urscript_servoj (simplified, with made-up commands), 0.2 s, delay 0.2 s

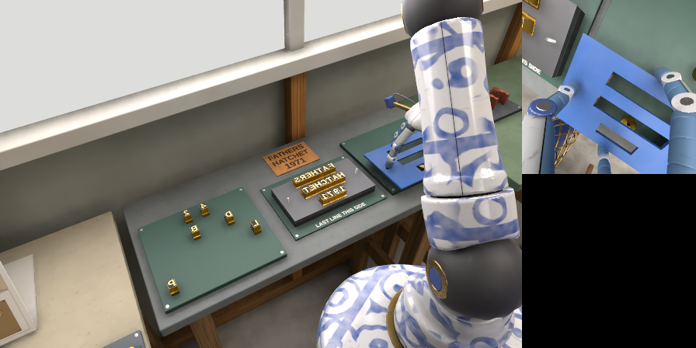R joints 42 42 -35 99 37 63 20, 272 -384 35, 11 24 -97, -40 -88 -26, 125, tips 0 -54 152, 73 30 146, -74 30 146. Torso joints 528. Base. Camera 89 346 665, 49 -53 -69, -78 -63 -6
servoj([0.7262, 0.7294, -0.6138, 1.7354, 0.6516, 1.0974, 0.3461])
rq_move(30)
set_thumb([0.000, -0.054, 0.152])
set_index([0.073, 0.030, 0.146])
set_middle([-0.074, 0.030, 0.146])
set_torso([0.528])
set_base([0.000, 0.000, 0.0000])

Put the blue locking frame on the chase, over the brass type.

servoj([0.6735, 0.6681, -0.6306, 1.7704, 0.6257, 1.1076, 0.3918])
rq_move(57)
set_index([0.038, 0.022, 0.152])
set_middle([-0.039, 0.022, 0.151])
set_base([0.000, 0.000, 0.0001])
